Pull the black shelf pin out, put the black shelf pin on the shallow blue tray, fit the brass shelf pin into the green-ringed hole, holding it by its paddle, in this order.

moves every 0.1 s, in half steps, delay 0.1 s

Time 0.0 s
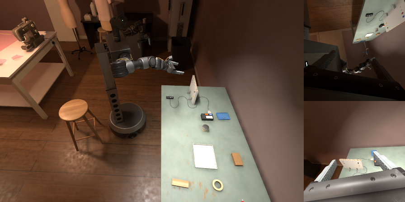C549 R559686501589537526527503404110e450646443 L481708627515543411592460497110e441712733

hold
B501500497
B502500491
B503500481
B505500471
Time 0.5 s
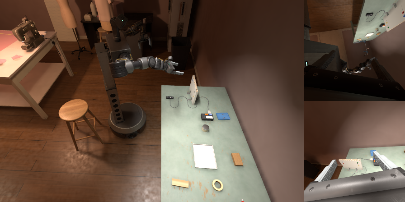C549 R557686498590537523524503403110e447646442 L483708626513543411592460494110e445712733

R499500497 B508500462
B509500455
R501502498 B510500447
R499500497 L501500498 B512499440
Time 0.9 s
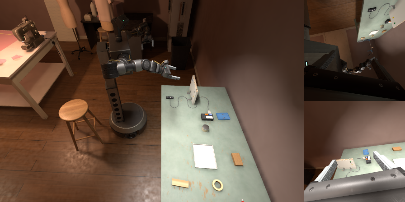C549 R549686480592537511511503401110e432646440 L492708617501543410590460482110e469712727

B514499433
B514499428
R501502498 B514499426
B516499422
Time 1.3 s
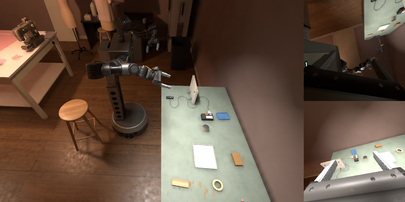C549 R529686454593537492490503401110e407646440 L504708599482543412584460463110e505712713

B516499419
B516499419
B516499418
R498500499 B516499420
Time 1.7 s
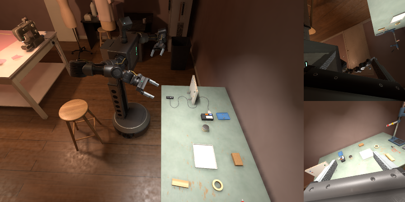C549 R501686430588537469466503406110e379646446 L512708577461543419573460444110e541712687

B515499423
B515499427
B514499429
B512499437
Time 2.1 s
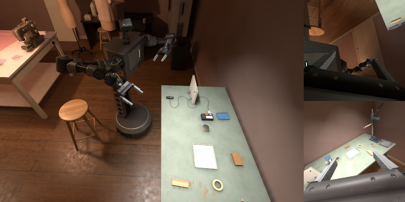C549 R471686414579537450446503416110e356646458 L515708556444543430558460429110e567712656

B511499442
B510499450
R502498501 B509499458
B507499467
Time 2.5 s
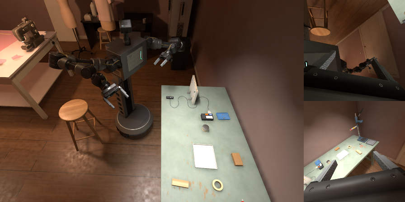C549 R449686408570537439433503426110e341646469 L514708541433543439546460421110e581712632

B505500475
R501500503 L501500503 B503500485
R503500504
hold
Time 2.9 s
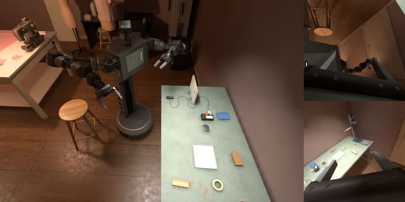C549 R442686407567537435429503429110e337646473 L513708536430543443542460418110e585712624

R502498501
hold
hold
hold
L500500500504500493500
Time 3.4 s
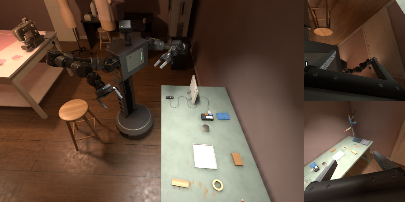C549 R442686407567537435429503429110e338646472 L513708536430543443542460419110e585712624

L502502501505498485500
L505502498511496474500
L508506497516496463500
L515510496520494452500e508384435
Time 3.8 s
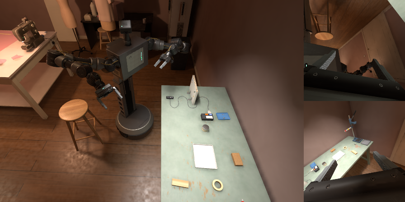C549 R442686407567537435429503429110e338646472 L514709536438555444538460417110e587701616

L523516494522494444500e496350437
L533522492523492437500e482334437
L545528491523492436500e465336436
L561538490524494434500e454354432
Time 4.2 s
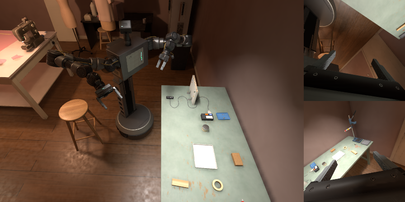C549 R442686407567537435429503429110e338646473 L519713535470583453526460412110e584669603

L576546487522496435492e445378432
L594558482518498442500e453412447
L606566481514500454479e465444467
L607570482511504470500e482472491
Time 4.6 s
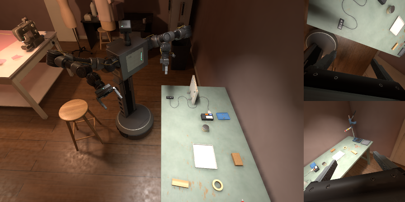C549 R442686406567537435429503429110e338646472 L536724532510594467511465407095e575650592

L607570482505506480487e498494508
L606570481504506488500e519528516
L603570482504508493487e531556518
L601572481506508496500e532568512
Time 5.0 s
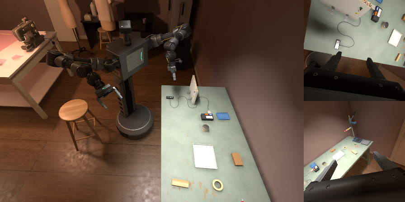C549 R442686407567537435429503429110e338646473 L559738528522593471503470405069e578654595

L601574481510506494485e527566500
L601574481516506490500e513552475
L598574482521504486494
L589568484526502479500
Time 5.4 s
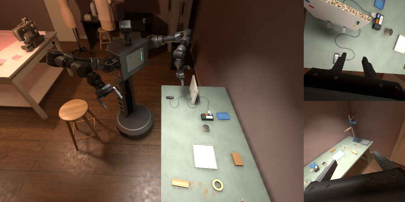C549 R442686407567537435429503429110e338646473 L581753524526594479497479402044e580665590

L576560487528500476500
L554546491522500478500
L532532494514500485500
L514516498508500493500
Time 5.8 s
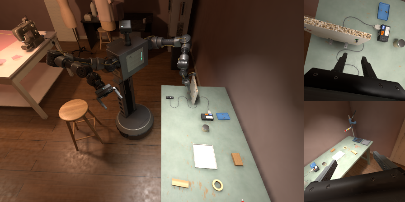C549 R442686406567537435429503429110e338646473 L595764522540591496495498400043e577671576

hold
L499502502
hold
hold
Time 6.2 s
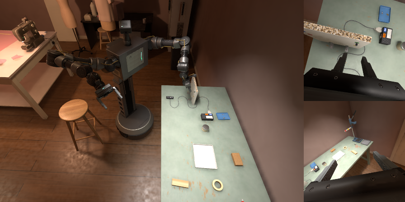C549 R442686407567537435429503429110e338646472 L597765522542591498495500400043e576672574

hold
hold
hold
L509512500500500500494
L521526497500498500487
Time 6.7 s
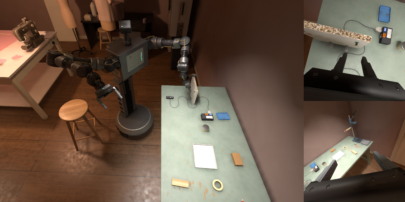C549 R442686407567537435429503429110e338646472 L597765522542591498495500400043e577672574

L529534496
L529532496500500500491
L528524498498500499500
L525518499498500499497
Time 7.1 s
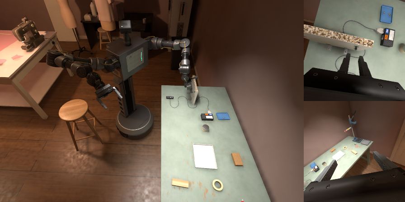C549 R442686407567537435429503429110e338646473 L602772521542591499496500400025e577678574

L520510501
L513504500500500500500
L510500498
hold
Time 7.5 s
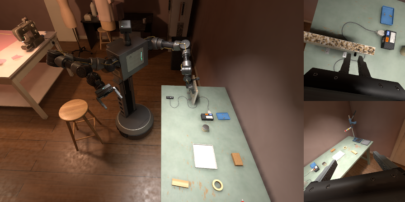C549 R442686407567537435429503429110e338646473 L606774521542591498496500400022e578679574

L500500500
L499500502500500500478
hold
hold
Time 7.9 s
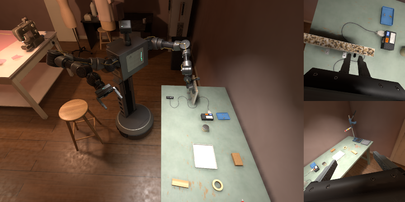C549 R442686407567537435429503429110e338646472 L607774521542591498496500400007e578679574

hold
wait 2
L494500499
L489500499
L482500500
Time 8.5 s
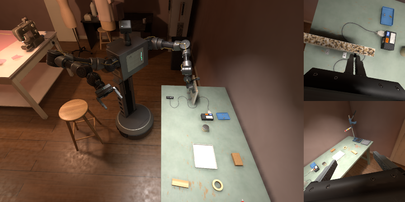C549 R442686407567537435429503429110e338646472 L606774521543590498497500400006e578679574

L476500499
L470500501
L475498501
L486500502
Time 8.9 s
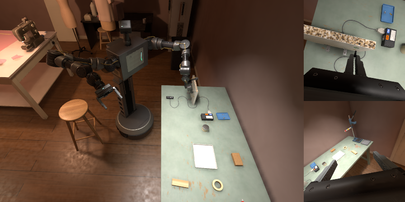C549 R442686407567537435429503429110e338646473 L601773521542591498496500400006e577678573

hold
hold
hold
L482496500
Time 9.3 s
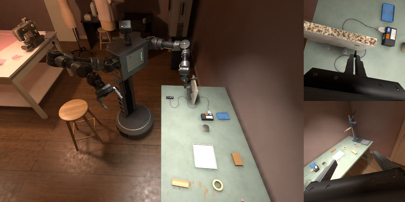C549 R442686407567537435429503429110e338646473 L601774521542591498496500400006e577678573

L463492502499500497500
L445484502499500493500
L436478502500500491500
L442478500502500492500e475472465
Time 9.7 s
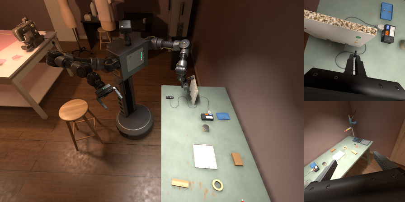C549 R442686407567537435429503429110e338646472 L591771522546589498496499400007e575676570

L457482501501500494500e472464466
L479490503e481474479
hold
hold
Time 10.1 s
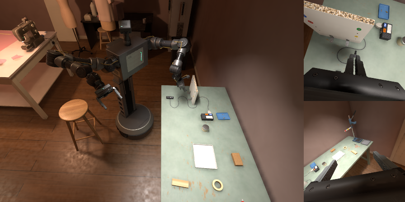C549 R442686407567537435429503429110e338646472 L585768522549587498496500400006e571671566

L502502501
L500500500
hold
L498498499
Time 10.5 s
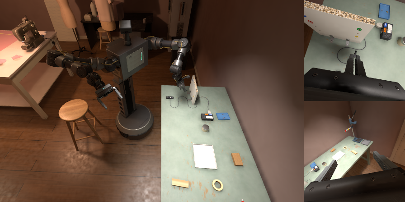C549 R442686407567537435429503429110e338646472 L585768522548588498496500400006e572671566

L498498499
L498500499
hold
L500500500
hold
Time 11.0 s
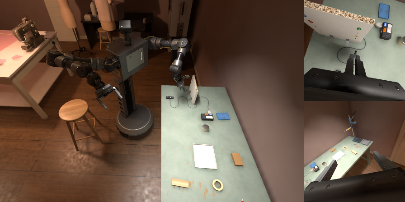C549 R442686407567537435429503429110e338646472 L584768521548588498496500400006e571671566

B500500497
B500500488
B500500474
R496500500 B500500461
L497498496 B500500449
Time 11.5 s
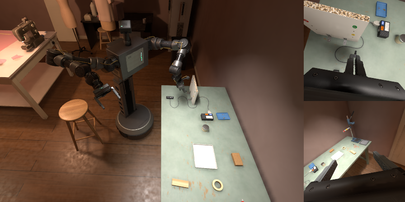C549 R434686407563537432426503433110e331646480 L582769514548588495491500400006e570671556

B500500440
R496500500 L496500498 B500500433
B500500427
B500500425
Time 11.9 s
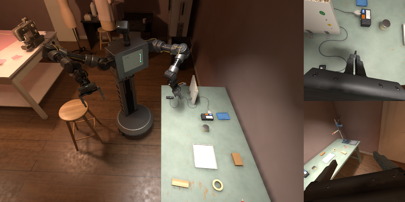C549 R401686410549537421415503448110e313646503 L567769488546588487473500404006e563671530

B500500425
B500500426
B500500432
B500500441
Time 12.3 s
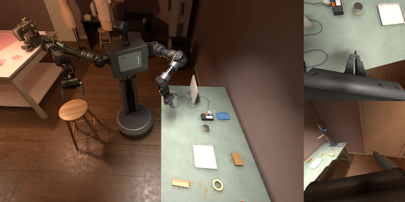C549 R365686423530537412405503468110e300646532 L544768461542588477452500412006e550671504

B500500449
R504498500 B500500459
B500500472
R503500499 L504500502 B500500486
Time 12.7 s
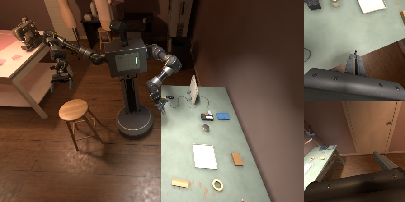C549 R344686435518537409402503482110e296646550 L526768447539588471440500420006e540671490

R505500498 L505500503 B503500497
B509500505
B517500510
B526500514
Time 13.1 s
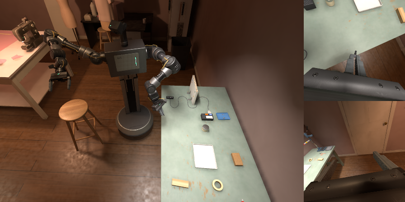C549 R344686434517536408402503483110e297646545 L526768445538587470439500421006e542671487

B534501517
B541501521
R504500496 B548501523
L504502497500498500500 B554501525
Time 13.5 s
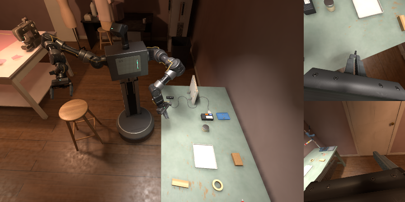C549 R356686413522537410403503477110e304646520 L538768435540588473444500417006e552671477

R503500499 B561502530
R503502495 B564502532
L504504497 B566502532
B569502533
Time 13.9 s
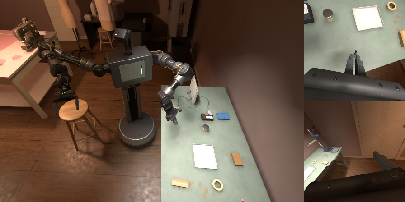C549 R379686380530537412405503469110e318646481 L558768419543587477452500412006e569671462

B570502534
B571502534
B568502533
B566502533
